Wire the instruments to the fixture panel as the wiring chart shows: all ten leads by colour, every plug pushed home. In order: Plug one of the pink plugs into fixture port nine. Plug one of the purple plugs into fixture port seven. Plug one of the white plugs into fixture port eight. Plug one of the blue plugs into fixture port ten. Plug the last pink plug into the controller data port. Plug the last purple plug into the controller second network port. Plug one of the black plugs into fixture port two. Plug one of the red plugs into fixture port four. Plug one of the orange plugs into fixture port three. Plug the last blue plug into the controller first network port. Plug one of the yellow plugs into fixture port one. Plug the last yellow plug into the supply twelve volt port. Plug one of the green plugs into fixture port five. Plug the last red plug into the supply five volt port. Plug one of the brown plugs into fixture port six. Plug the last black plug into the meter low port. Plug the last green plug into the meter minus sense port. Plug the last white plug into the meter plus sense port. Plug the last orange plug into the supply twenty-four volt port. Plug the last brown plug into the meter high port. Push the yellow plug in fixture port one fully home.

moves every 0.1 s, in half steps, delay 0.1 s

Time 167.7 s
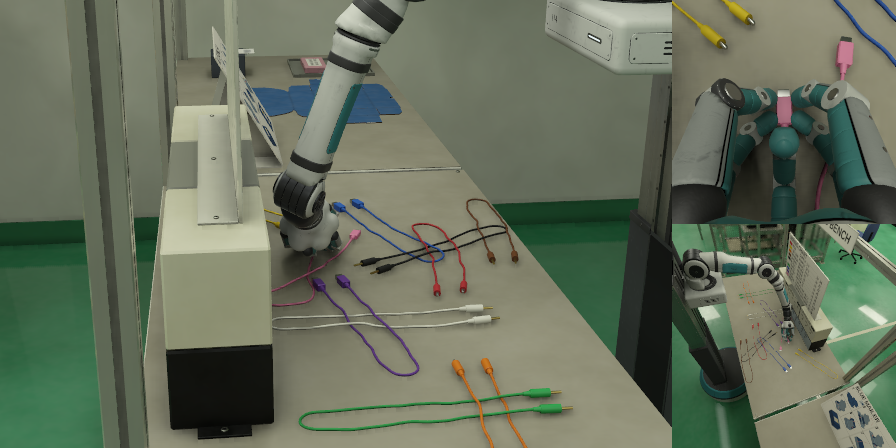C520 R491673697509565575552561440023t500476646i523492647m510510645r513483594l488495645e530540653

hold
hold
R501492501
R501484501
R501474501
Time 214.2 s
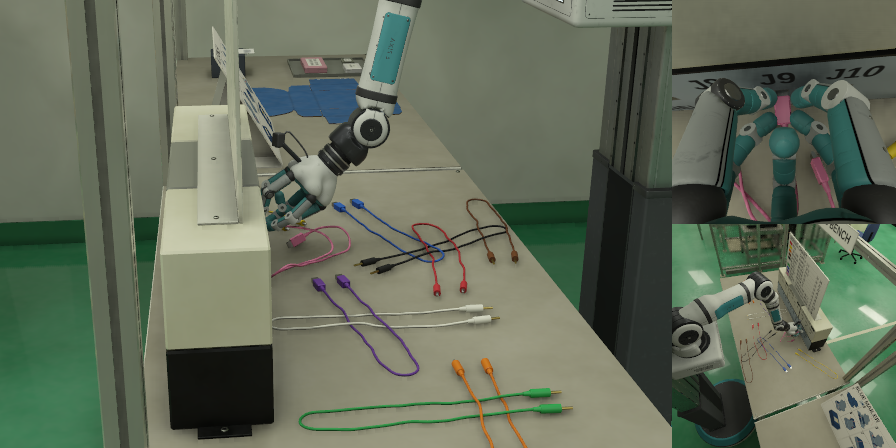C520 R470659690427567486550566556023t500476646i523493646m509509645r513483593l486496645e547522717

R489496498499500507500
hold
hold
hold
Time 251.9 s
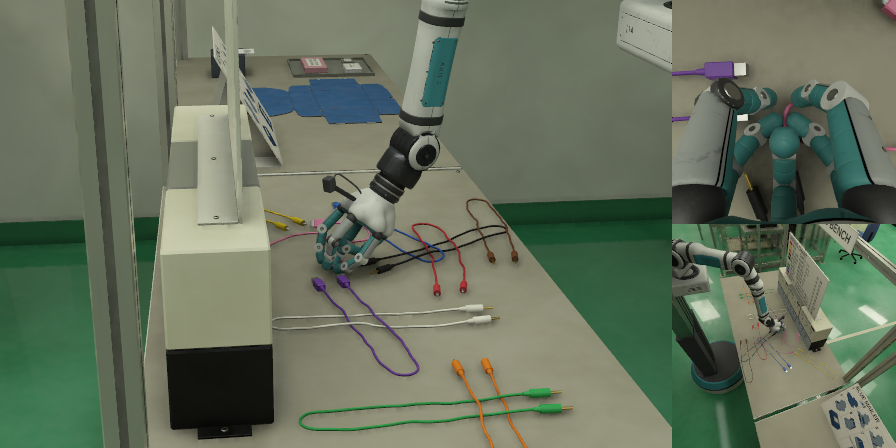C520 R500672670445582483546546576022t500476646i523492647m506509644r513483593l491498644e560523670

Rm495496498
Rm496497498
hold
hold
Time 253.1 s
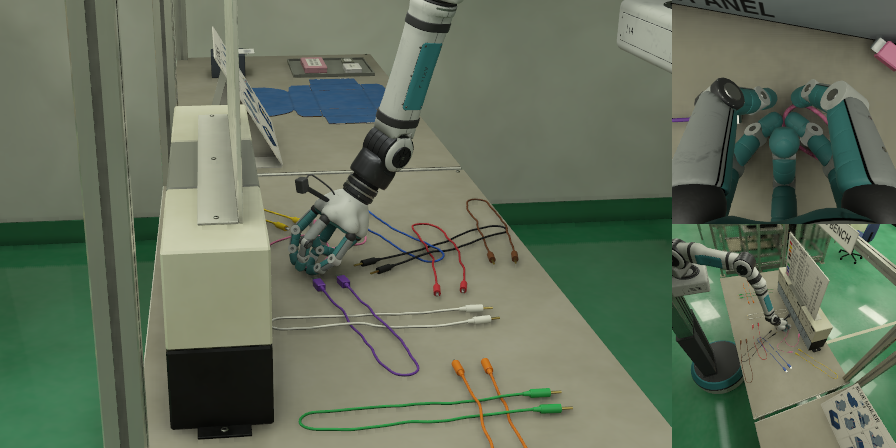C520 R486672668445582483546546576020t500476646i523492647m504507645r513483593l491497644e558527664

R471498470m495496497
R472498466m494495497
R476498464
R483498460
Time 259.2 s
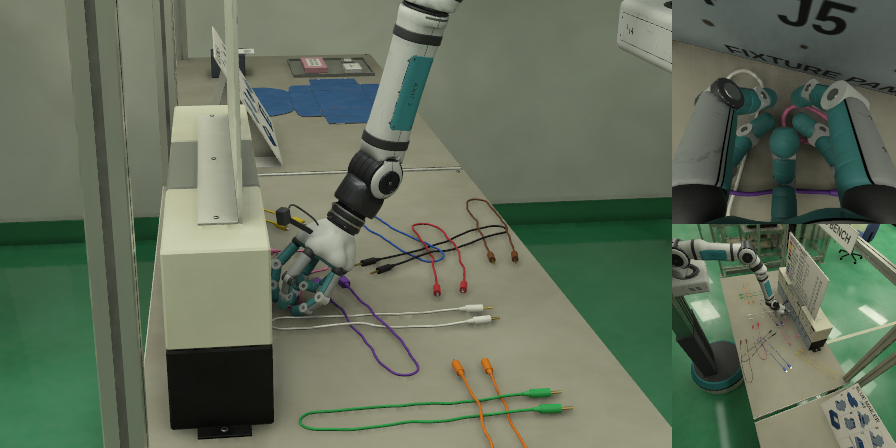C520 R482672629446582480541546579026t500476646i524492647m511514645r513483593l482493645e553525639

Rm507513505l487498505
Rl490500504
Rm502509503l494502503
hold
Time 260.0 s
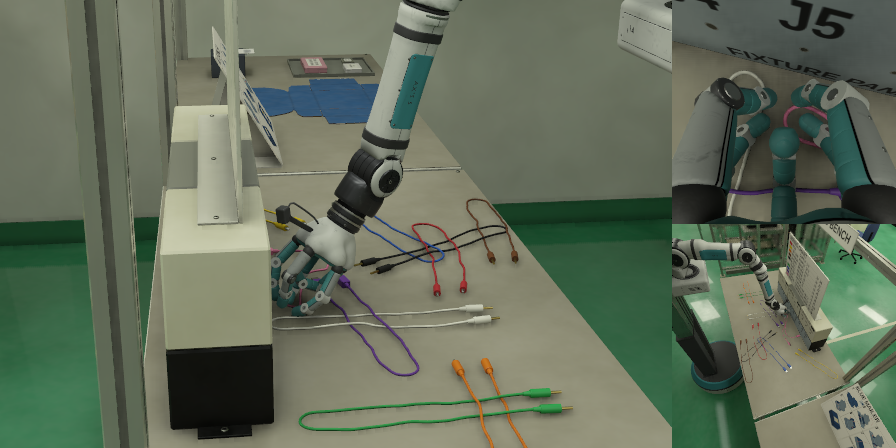C520 R482671629446582480541546579031t500476646i524492647m515520648r513483593l478493648e553524639

R510466510m494490497l508501497
R517458526497502503500m496492498l506500498
R524460544497504506500m499498499
R531466570497506509500l499500500
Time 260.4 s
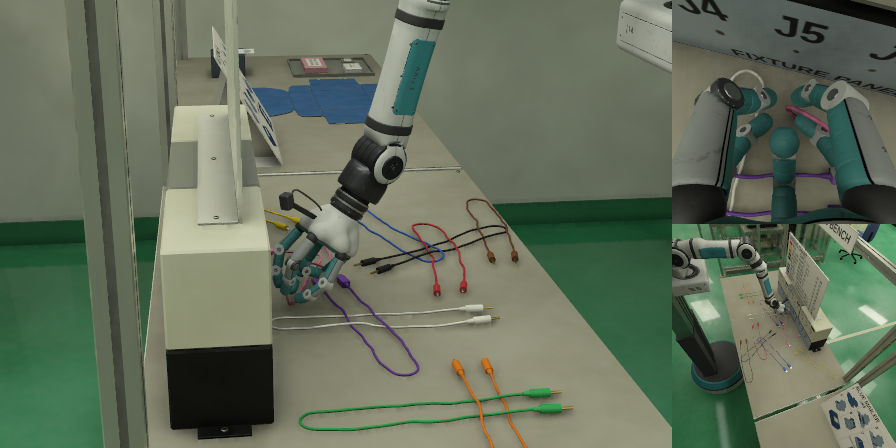C520 R485664633445581480541548578026t500476646i524492647m510515646r513483593l482494646e554516643

R536472591497508509500
R535476606496510510500
R527478615496510513500
R513480618496512513500
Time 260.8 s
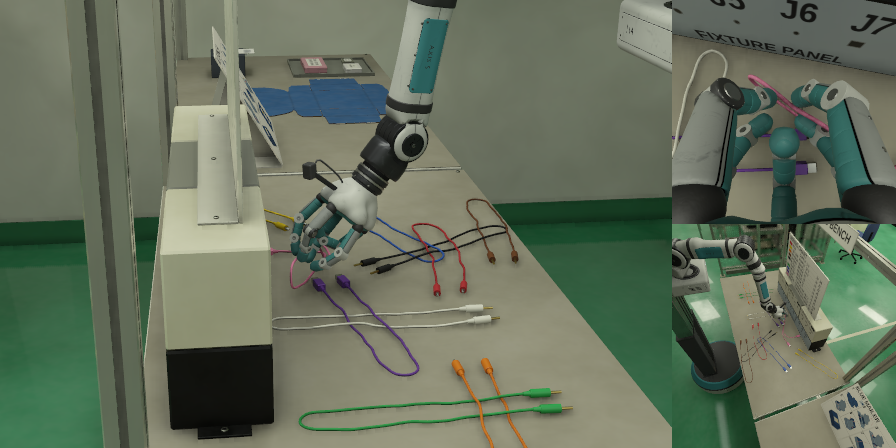C520 R491658653438576482542552574027t500476646i524492647m511516646r513483593l481494646e558512660

R499478619496512513500
R483478615498510511500m501501500
R470482609498510511500
R467496592499510510500
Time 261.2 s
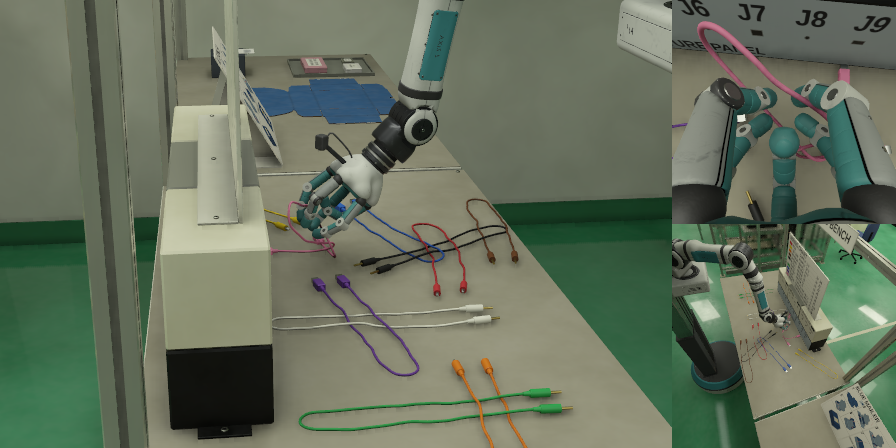C520 R489653679430570485543558569027t500476646i524492647m511516646r513483593l481494646e564514674

R469512572500508508500
R478528548500504506500
R488536527499504504500
R496534510
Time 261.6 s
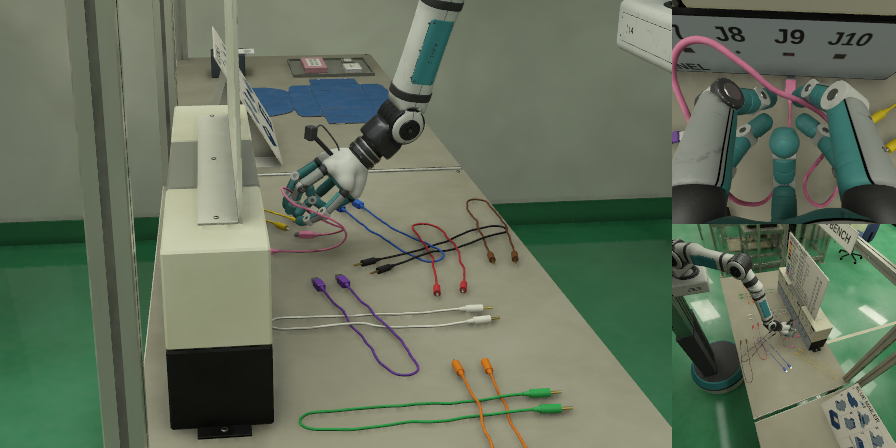C520 R483658693426566487543561567028t500476646i524492647m512516646r513483593l481494646e565525679

R501526501
hold
R501502499
R501498499
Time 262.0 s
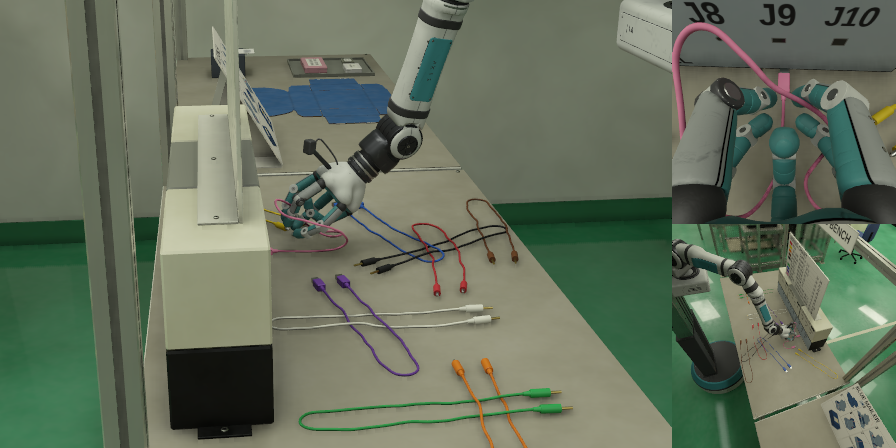C520 R482662694425565488543561566028t500476646i524492647m512517646r513483593l481494646e566529679

hold
hold
R503498497
R504498487501498499500
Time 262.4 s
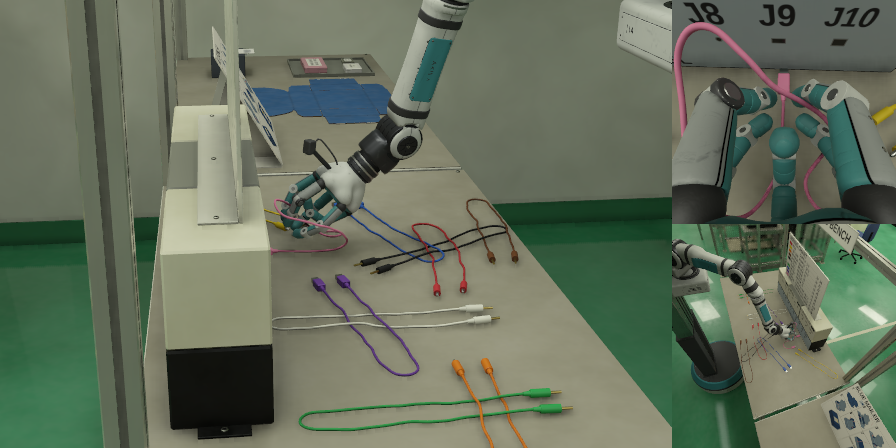C520 R482662694425565488543561566028t500476646i524492647m512517646r513483593l481494646e565529679

R505498474501496499500
R506498459501494499500
R506498446501492499500
R508498442500492497500
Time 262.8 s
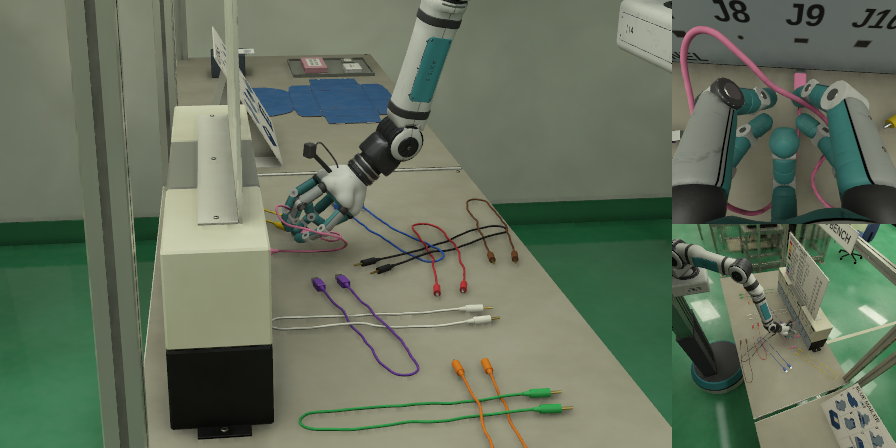C520 R483663687427566486542560568028t500476646i524492647m512517646r513483593l481494646e564527677

R509498440500492497500
R509498443501492496500
R508498442501492496500
R508500442500492497500
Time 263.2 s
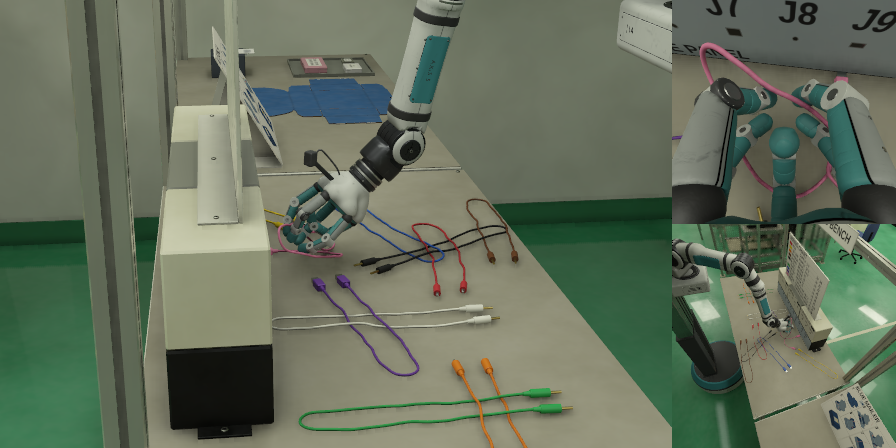C520 R485663674429569482539559571028t500476646i524492647m512517646r513483593l481494646e561524671

R509500443500492497500
R509498443500492497500
R506498443501492499500
R508500442501492499500
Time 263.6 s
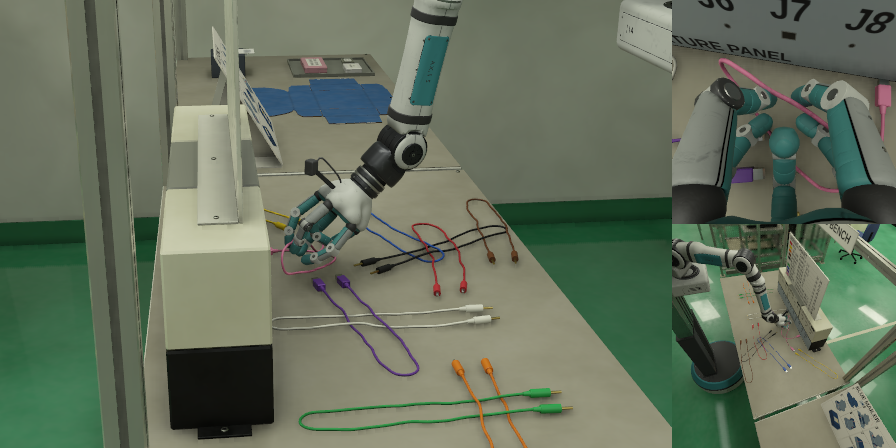C520 R486663660432570478536557574028t500476646i524492647m512517646r513483593l481494646e558522663

R508498445500492497500
R507498454500492497500
R506498467500494497500
R504498484
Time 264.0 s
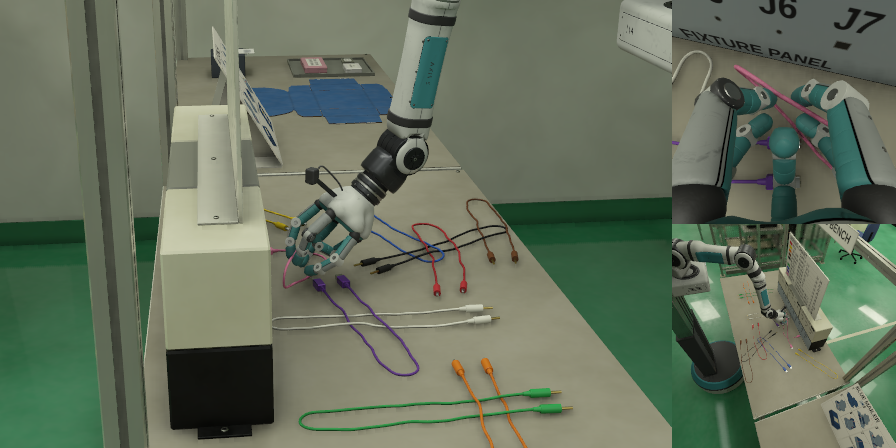C520 R488663651435572475533556576028t500476646i524492647m512517646r513483593l481494646e556521659

hold
hold
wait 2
Rt500485500i507498499m504506499l493497499
hold
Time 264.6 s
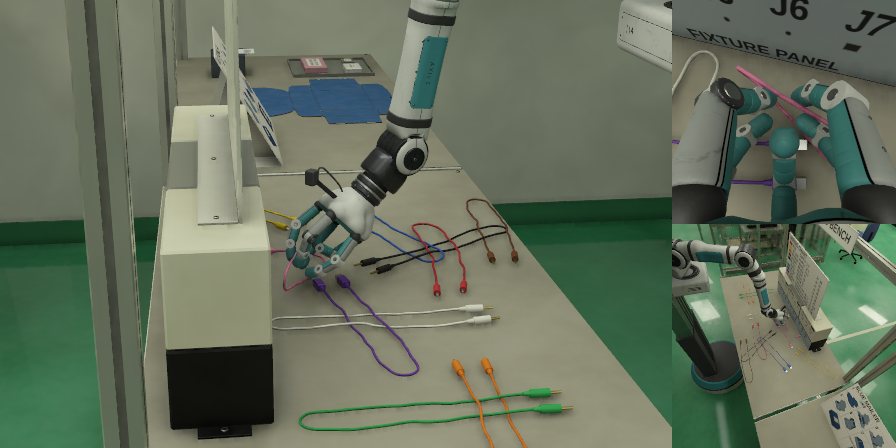C520 R488663649435572475533556576028t500476646i524492647m512517646r513483593l481494646e556520658

Rt500484500i507498499m505506500l493497500
Rt500487500i509497500m506508501l490497501
Ri510497500m506509501l490497501
Rt500495500i511496501m506509501
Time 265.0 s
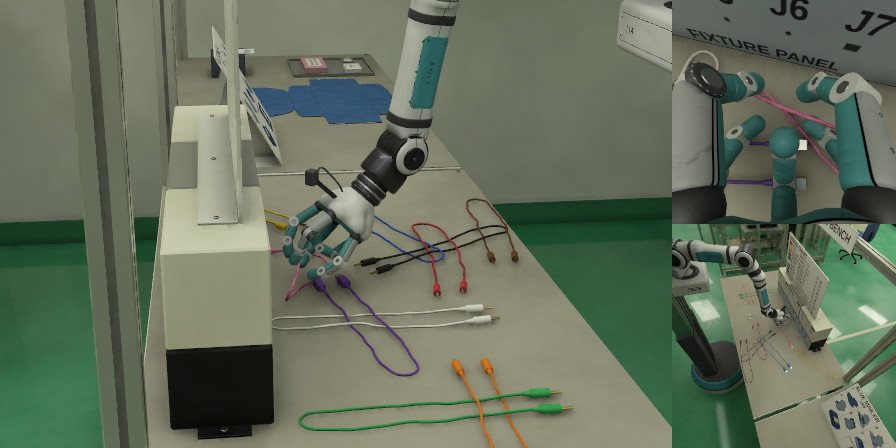C520 R488663649435572475533556576050t500454646i533489646m518525646r513483593l470490646e556520658

Ri511496501m507509501
Rm507509500
Rm507509500
Rm506508500
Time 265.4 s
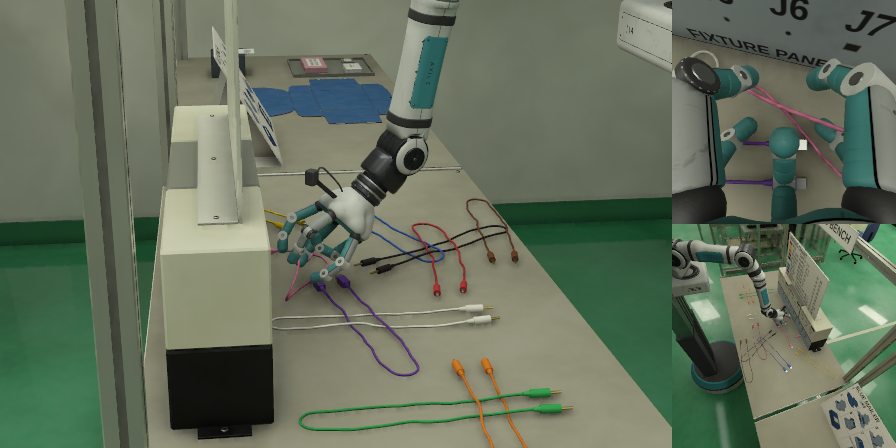C520 R488663650435572475533556576059t500451646i544485647m525535647r513483593l465489646e556520658

hold
hold
R514496502
R527492503
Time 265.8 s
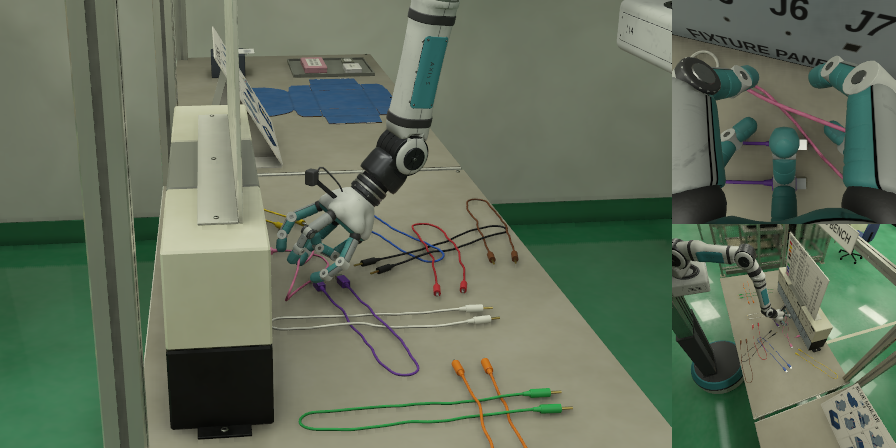C520 R488663650435572475533556576066t500451646i546485647m531542647r513483593l465489646e556520658

R536486511501502499500
R538478521503502497500
R534474531503502494500
R527470539503504491500
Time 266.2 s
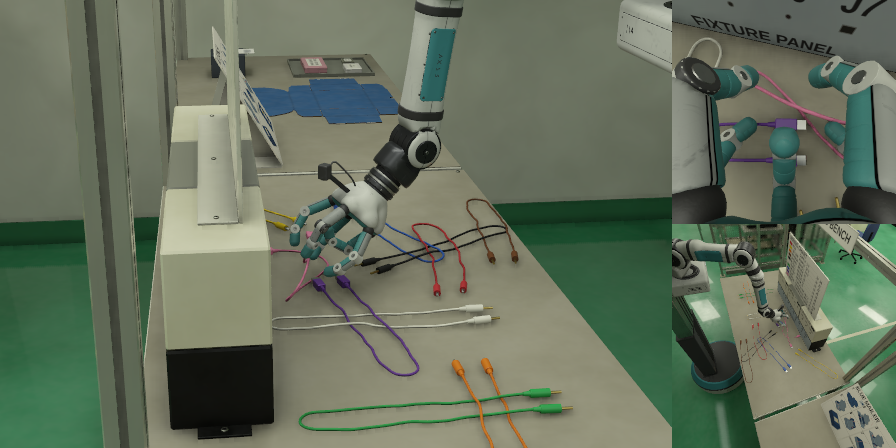C520 R495660653436573477535555576066t500451646i546485647m531543647r513483593l465489646e558514661

R520474535501504493500
R514480524501502496500
R509490511
R504496504
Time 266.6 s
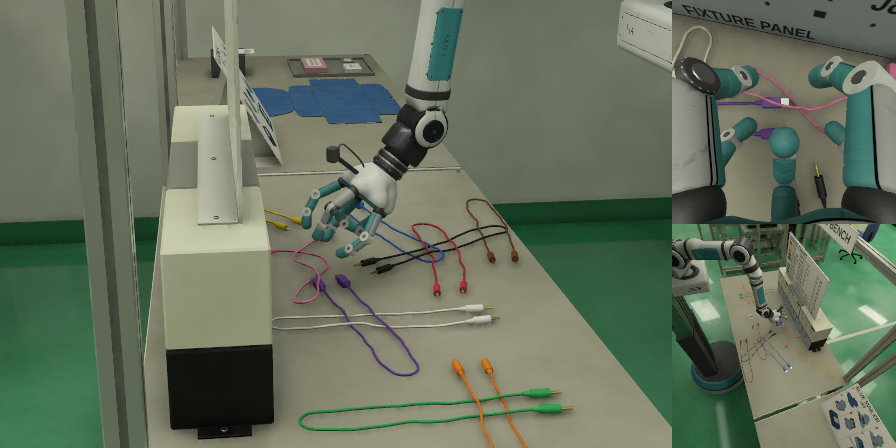C520 R499655659439576479539553576066t500451646i546485647m531543647r513483593l465489646e560509664

hold
hold
Rt500511500i489504500m493491500l508503501
Rt500513502i493502502m496495503l507502502
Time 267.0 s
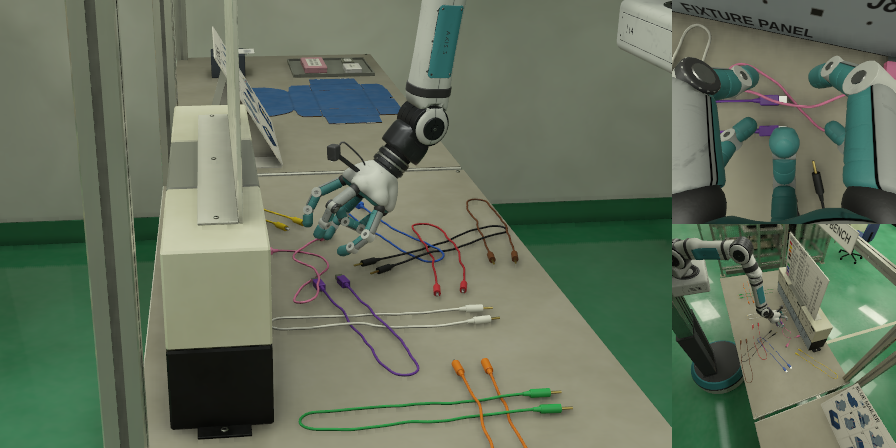C520 R499655660439576479539552576065t500452646i546485647m531542647r513483593l465489646e560508664

Rt500514502i493502502m496495503l507502502
Rt500515500i491503501m496494502l508503500
Ri490504499m494492500l510503498
Ri489504498m494491499
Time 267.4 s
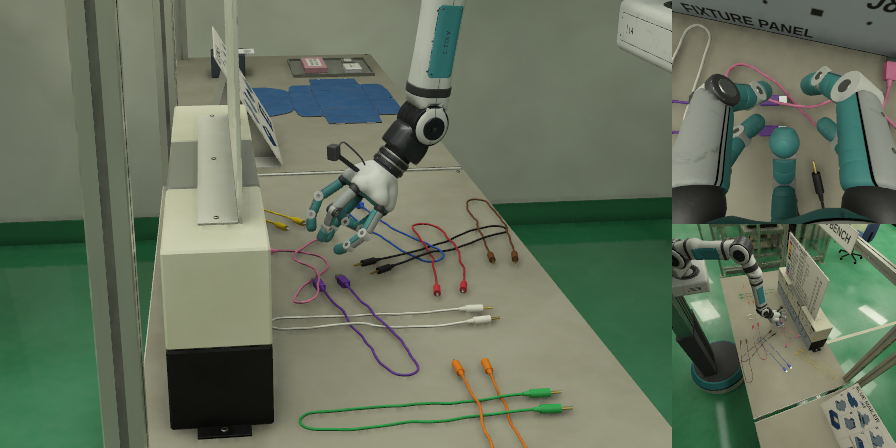C520 R499655660439576479539552576046t500471648i535489649m525535650r513483593l475492648e560508664

Ri490503498m494491499
Rm494491499
Rm494491498
Rm493491498
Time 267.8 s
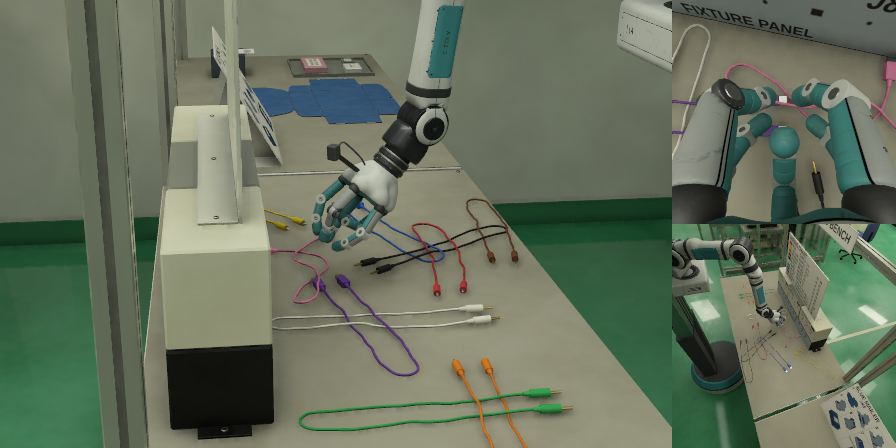C520 R499655660439576479539552576034t500475647i523492647m517523648r513483593l481493647e560508664

Rm495494498
hold
R501498501
R496498510499502501500
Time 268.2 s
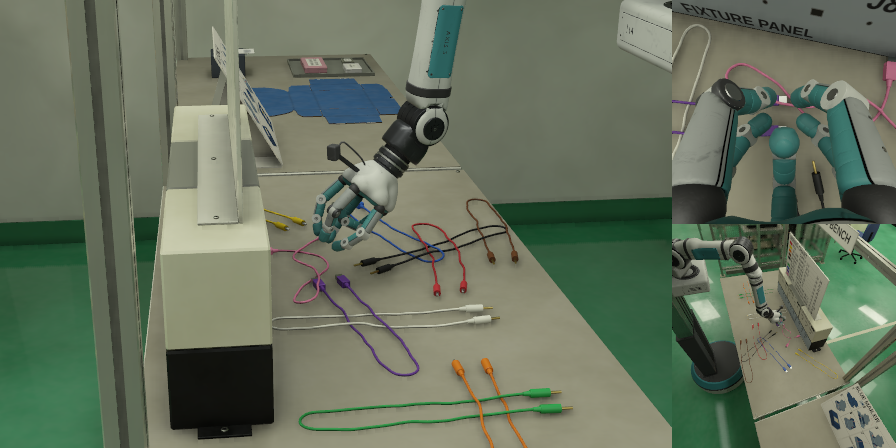C520 R499655660439576479539552576029t500475647i523492647m512517647r513483593l481493647e560508664

R490500523499504504500
R482504543499506507500
R475506559498510511500
R469508575496512513500
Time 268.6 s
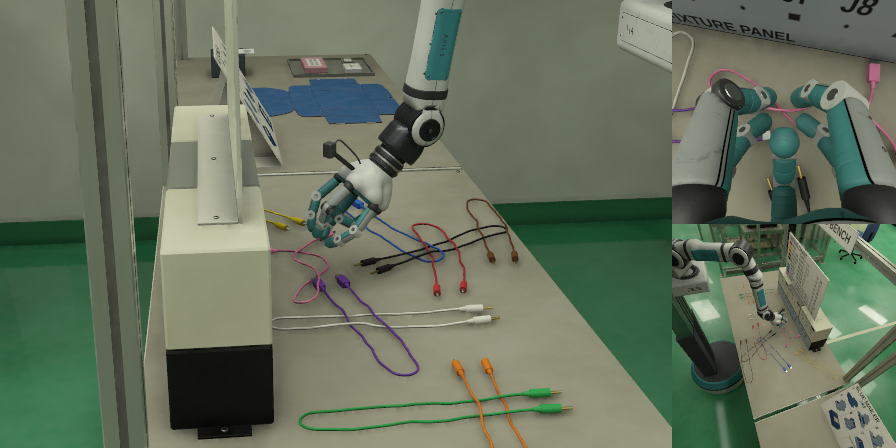C520 R494656668434573481540555573029t500475647i523492647m512517646r513483593l481493647e561513669

R463510583495510514500
R463514583496508513500
R469516575499506510500
R473516562500504506500
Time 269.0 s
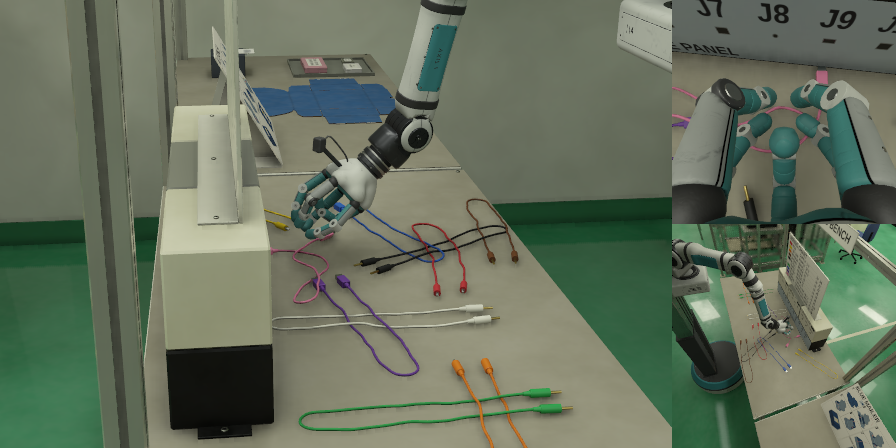C520 R487659684427567483539561569029t500475647i523492647m512517646r513483593l481493647e564520676

R479516549
R487512534
R494506521
R497500509
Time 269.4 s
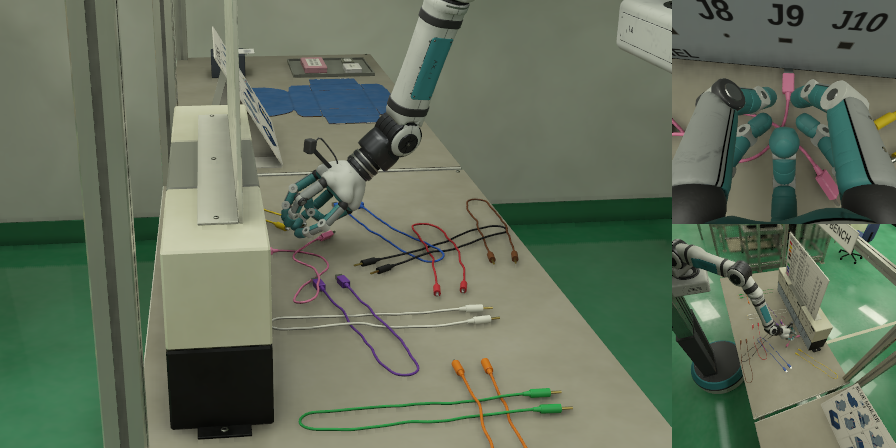C520 R482662694426566483539561569029t500475647i523492647m512517646r513483593l481493647e566529680

hold
hold
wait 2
R496500499
R487504496500502500500
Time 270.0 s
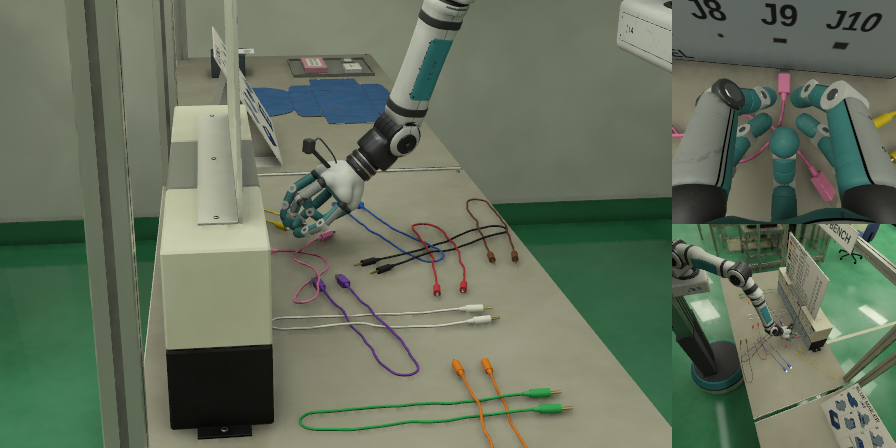C520 R482662695426566484539561569029t500475647i523492647m512517646r513483593l481493647e566530681

R476508494
R469510493500502500500
R466516493
R467522494
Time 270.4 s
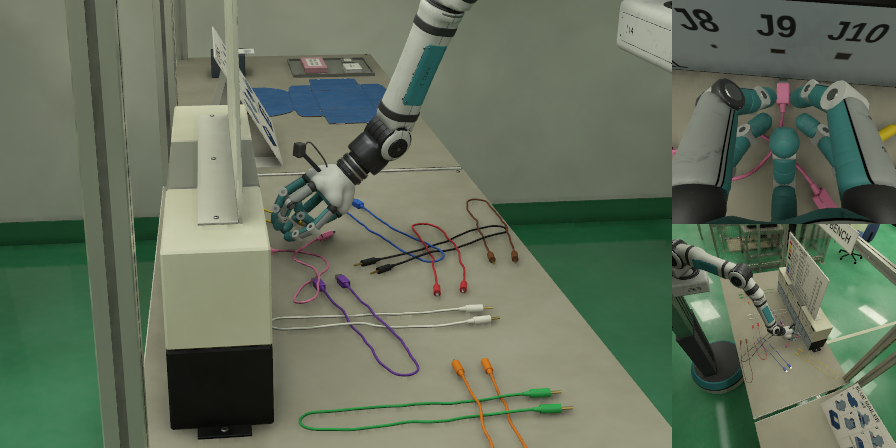C520 R476665694426566484540561568029t500475647i523492647m512517646r513483593l481493647e565536678

R477524495
R487522496
R496518499501502501500
R501514499
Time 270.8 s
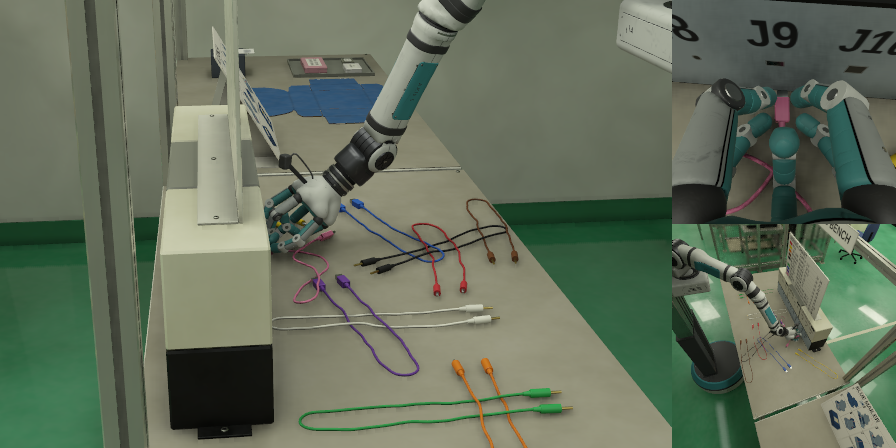C520 R471671693426566485540561568029t500475647i523492647m512517646r513483593l481493647e565544676

R501510499
R501506499500500500500
Rm499502502l498502501
Rm498504503l497504502
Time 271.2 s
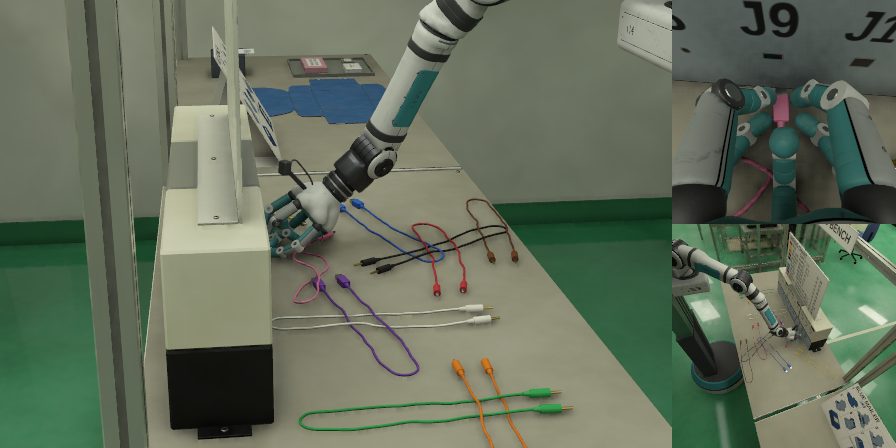C520 R471672693426565485540561568028t500475647i523492647m513514646r513483593l482492646e566545676

R500504497m498506503l496506502
Rm498508503l495508502
Rm492497500l505508500
Rm490489492l513507492
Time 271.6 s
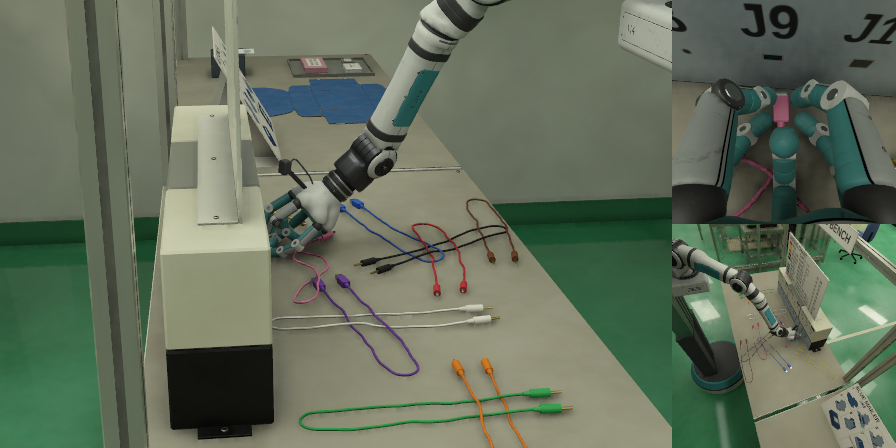C520 R471672693426565485540561568027t500475647i523492647m511515647r513483593l482493647e566545676

Rm490490492
Rm493496495l506506495
Rm492498497l504508497
hold
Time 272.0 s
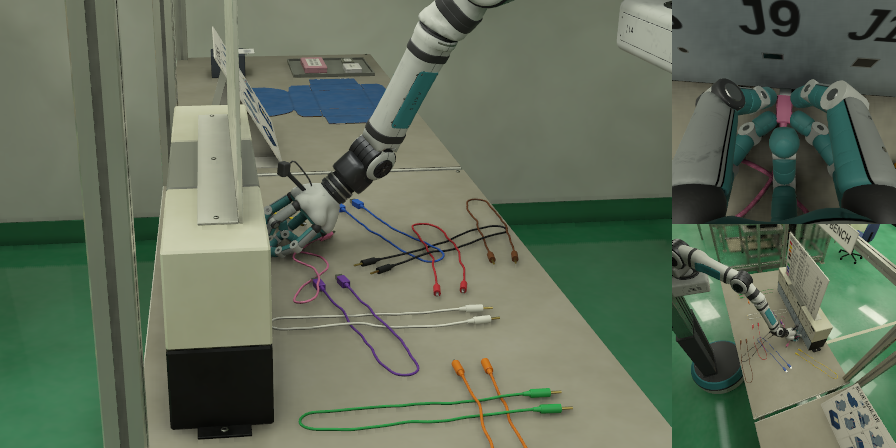C520 R471673693426565485540561568024t500475647i523492647m509510645r513483593l487494644e566546675

R504500498m493498497
Rl504507497
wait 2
Rm491489491l512505494
Rl513505491
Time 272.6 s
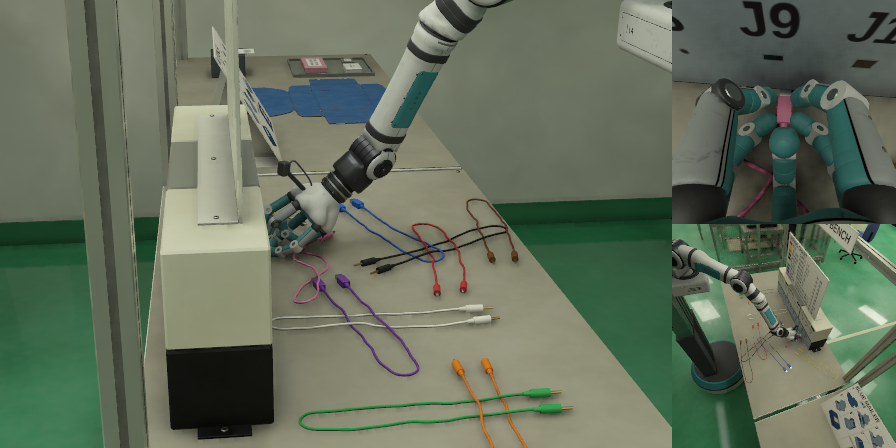C520 R471672693426565485540561568024t500475647i523492647m509511645r513483593l486495645e566546675

hold
Rl511507492
Rm489492493
hold
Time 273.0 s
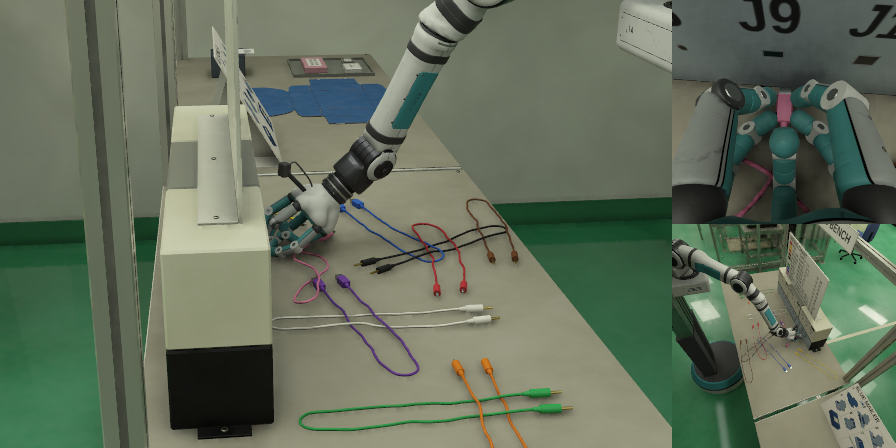C520 R471673693426566485540561568024t500475647i523492647m510509644r513483593l488493644e566546675

hold
hold
hold
R507492498
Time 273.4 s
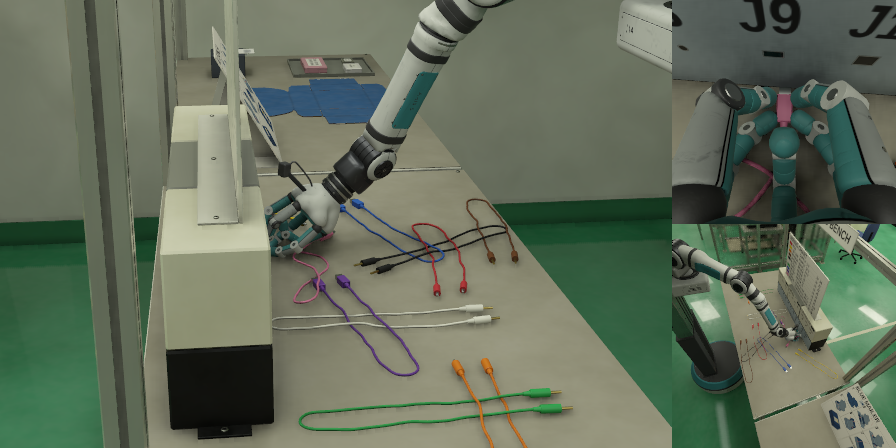C520 R471673693426566485540561568024t500475647i523492647m510509644r513483593l488493644e566546675

R513484501
R517474502
R520466502
R514462499
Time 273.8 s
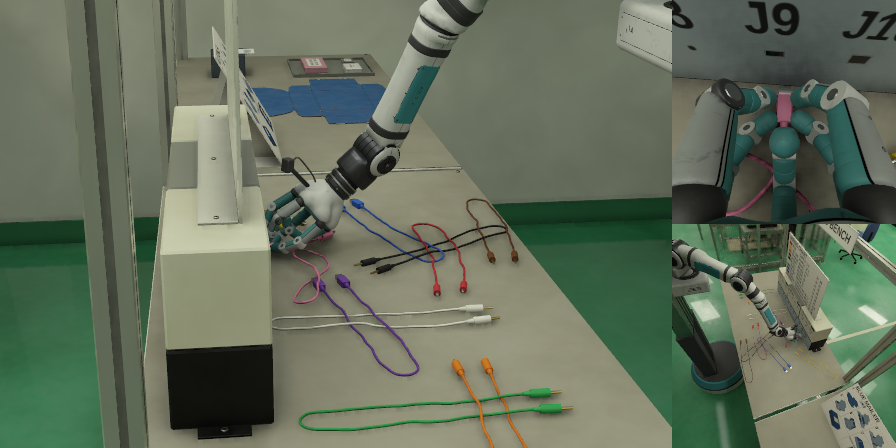C520 R473670693426565485540561568024t500475647i523492647m510509645r513483593l488494644e565541676

R506458500
R501460499
R501464499
R501478499
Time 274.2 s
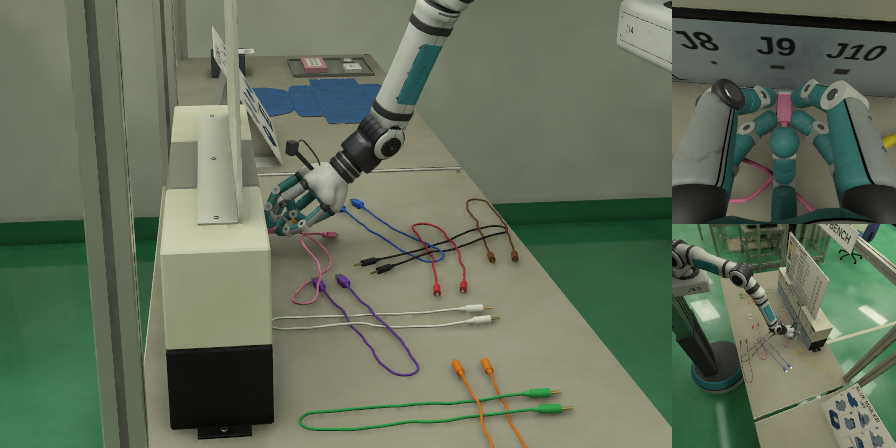C520 R474661693426565485540561568024t500475647i523492647m510509645r513483593l488494644e564530677

hold
hold
hold
hold
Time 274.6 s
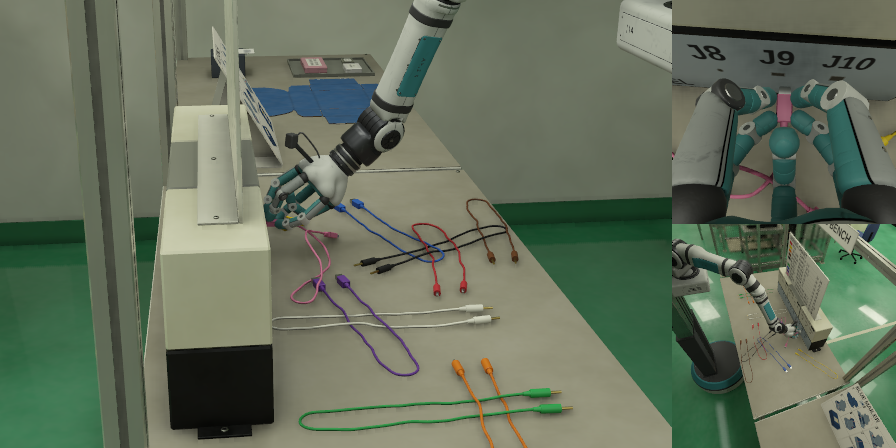C520 R474659693426566485540561568024t500475647i523492647m510509645r513483593l488494644e564529677

R503498494500502500500
R503496491500502497500
R502496489500502497500
R501496490501504499500
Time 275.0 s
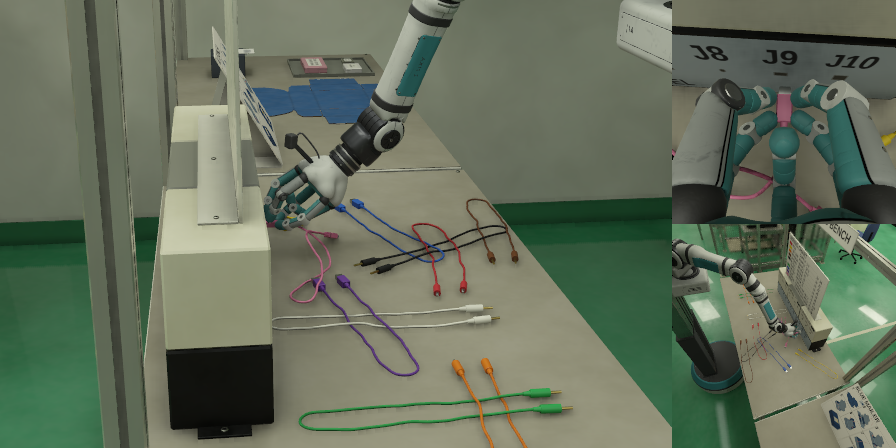C520 R474659692427566486542561568024t500475647i523492647m510509645r513483593l488494644e564528677

R501498493
hold
hold
hold
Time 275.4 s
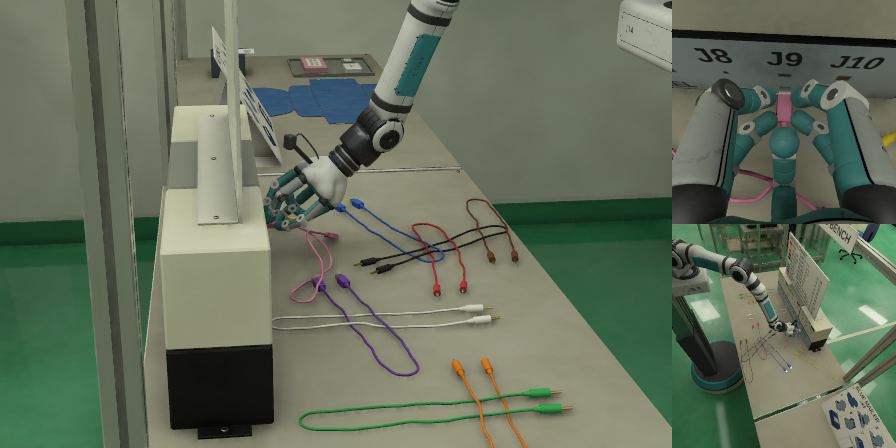C520 R474659691427567487543560567024t500475647i523492647m510509645r513483593l488494644e563528676

R497496497504502498500
R494496495508502497500
R490496493510504495500
R490496493510504495500
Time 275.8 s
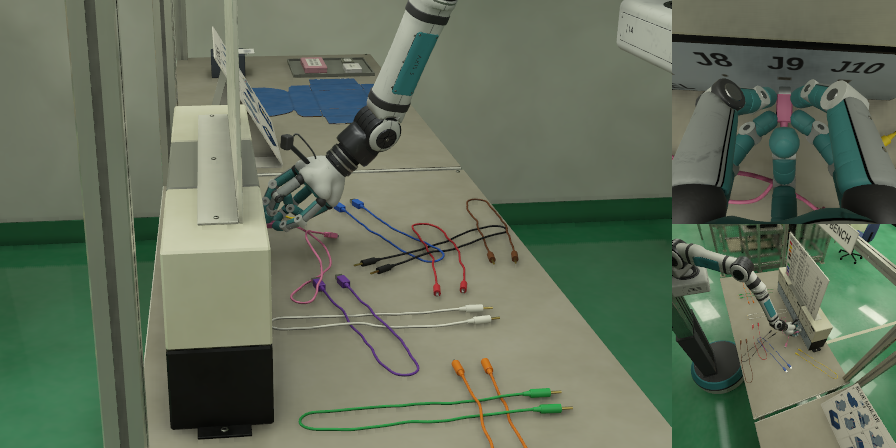C520 R473659691428569492546556569024t500475647i523492647m510509645r513483593l488494644e562527673

R488496495507502498500
R490498496504502498500
R493498499
R494496497
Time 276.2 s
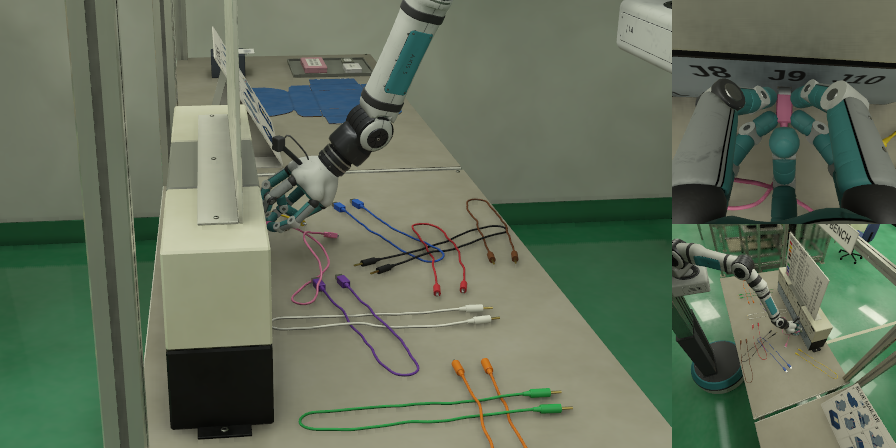C520 R471659690429570496548553570024t500475647i523492647m510509645r513483593l488494644e561527671

hold
hold
hold
R501496499
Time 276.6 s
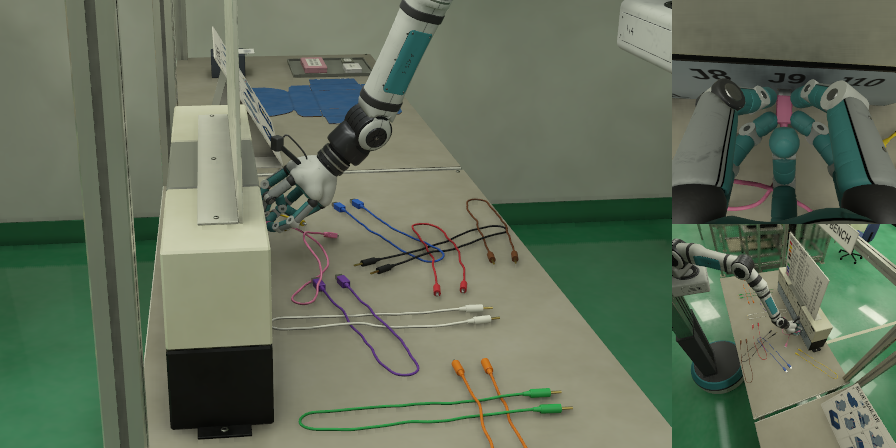C520 R470659690429570496548552570024t500475647i523492647m509510645r513483593l487495644e561527671

R503496500
R506496500
R507498498
R504498498
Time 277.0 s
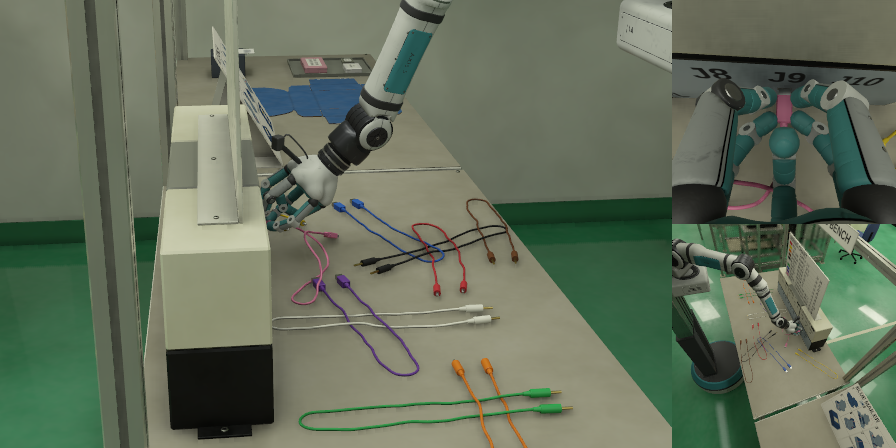C520 R471659690429570496548553571024t500475647i523492647m510510645r513483593l488494644e561526671

R499496499
R496496499
R496496499
hold
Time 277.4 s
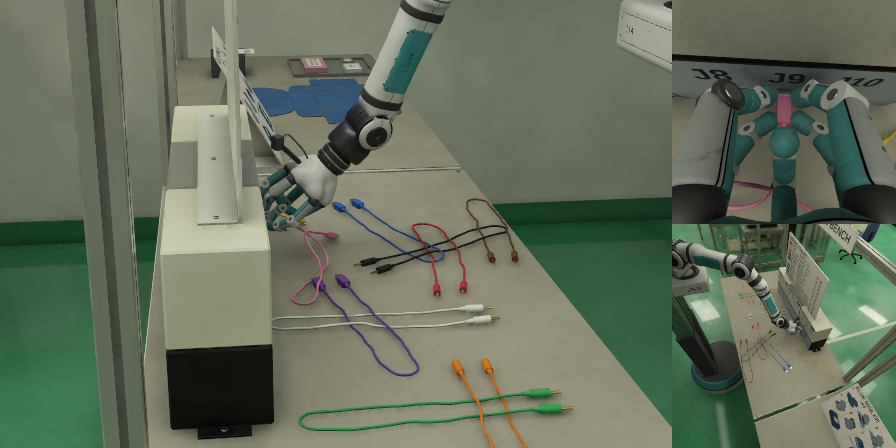C520 R470659690429570496548553570024t500475647i523492647m509510645r513483593l487495644e561526671

hold
R500498500496500502500
R503498500492500500500
R507500501490500499500
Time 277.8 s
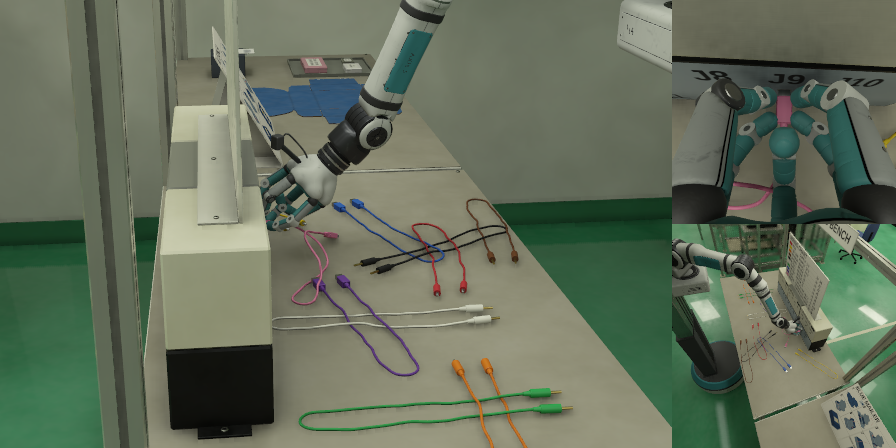C520 R470659690429570493548555569024t500475647i523492647m509510645r513483593l488494644e561527672

R509500503487500499500
R504498501490500499500
R497498500
R494498497497500500500
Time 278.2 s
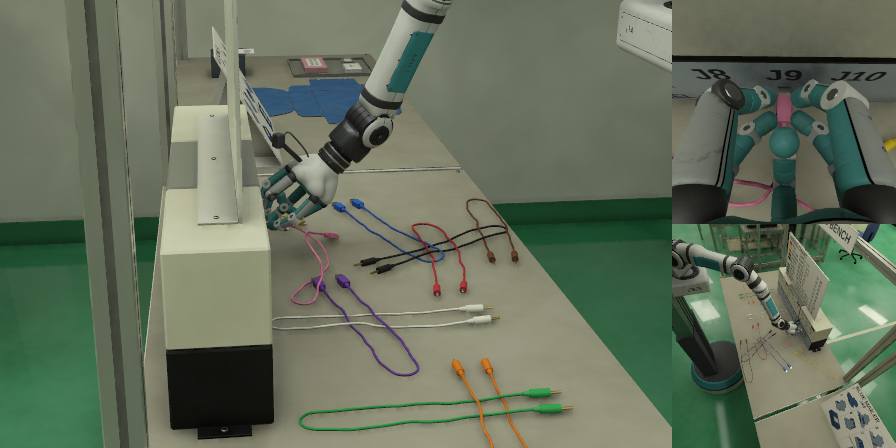C520 R471659690430570489548558565024t500475647i523492647m510510645r513483593l488494644e562527673

R494496497
hold
hold
hold
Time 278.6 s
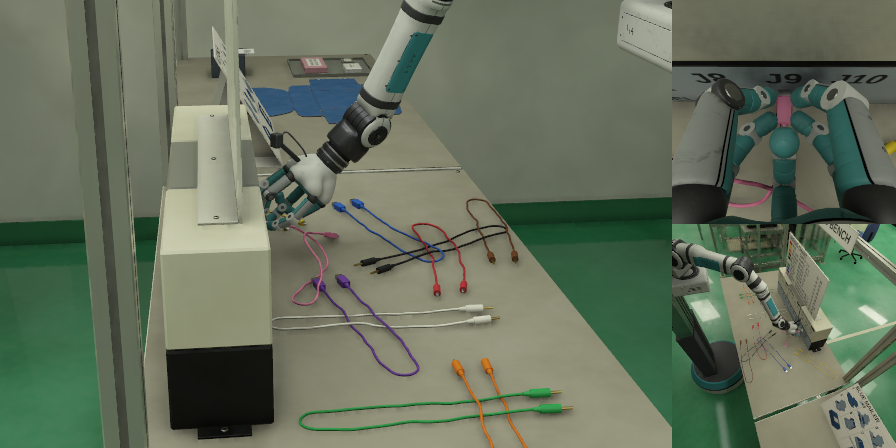C520 R470659690430570488548559565024t500475647i523492647m509510645r513483593l487495644e562528673

Rm490489492
Rm490489491l513506491
hold
hold
hold
